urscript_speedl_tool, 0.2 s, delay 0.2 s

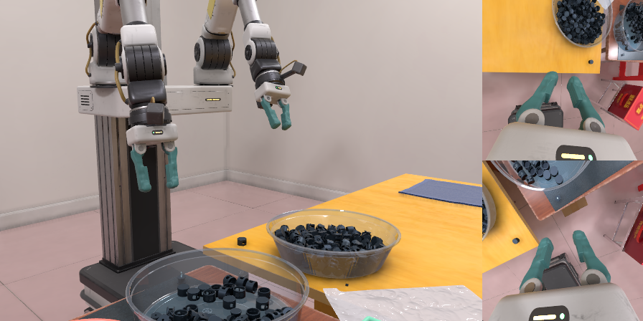R -135 157 681, 14 96 -23, -84 0 -54, 30. L 88 86 962, 20 82 -53, -82 -15 -55, 15. Camera 305, 0 18 98, 100 0 0

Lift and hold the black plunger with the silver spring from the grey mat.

speedl(in_tool([0.027, -0.001, 0.149, -0.03, 0.02, 0.04]), a=5) # right
rq_move(148) # right
speedl(in_tool([0.004, 0.006, 0.118, -0.14, 0.68, 0.21]), a=5) # left
rq_move(202) # left
